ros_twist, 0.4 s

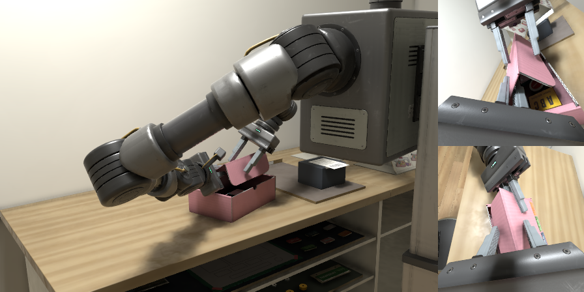R 475 -22 145, 26 58 -77, 93 4 35, 52. L 509 28 126, 34 -92 -19, -57 -4 -82, 9. Base. Camera -383 914 492, 69 -69 -23, -71 -70 -3

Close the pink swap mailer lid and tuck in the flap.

right_twist: {linear: {x: -0.010, y: 0.015, z: -0.013}, angular: {x: 0.03, y: -0.29, z: 0.18}}
right_gripper: {position: 0.051}
left_twist: {linear: {x: -0.005, y: -0.001, z: -0.007}, angular: {x: 0.01, y: -0.11, z: 0.00}}
left_gripper: {position: 0.000}
cmd_vel: {linear: {x: 0.000, y: 0.000}, angular: {z: 0.000}}
